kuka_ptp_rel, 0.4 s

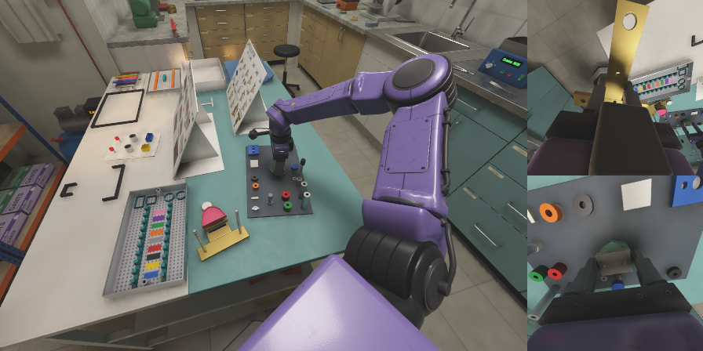R joints 143 53 9 96 102 67 -61, 489 -436 47, 0 0 -100, 82 -57 0, 66. L joints 155 -15 -28 83 54 -98 35, 521 319 316, 0 0 -100, 51 -86 0, 34. Torso joints 736. Base. Head -40 49. Camera 111 -50 599, 51 -42 -75, -64 -77 0

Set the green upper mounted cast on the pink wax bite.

R: PTP_REL {A1 -0.07, A2 -0.01, A3 0.05, A4 0.06, A5 -0.05, A6 -0.03, A7 -0.37}
R: GRIP(47.8)
L: PTP_REL {A1 -0.05, A2 0.01, A3 0.01, A4 -0.06, A5 0.01, A6 -0.02, A7 0.04}
L: GRIP(25.5)
